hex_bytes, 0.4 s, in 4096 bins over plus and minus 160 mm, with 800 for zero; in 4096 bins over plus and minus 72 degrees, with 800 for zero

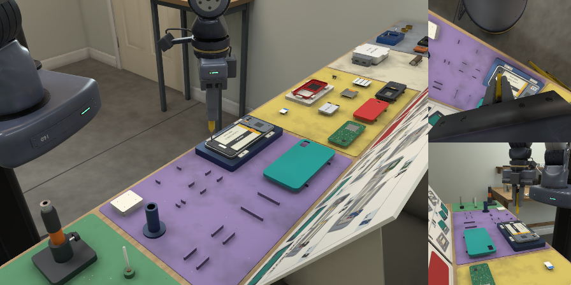R -7 350 640, 0 100 0, -9 0 100, 11. Base. Camera 449, -1 55 83, 100 1 0

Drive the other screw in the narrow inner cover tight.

80B7EE7FB806805DA1FF9800800800
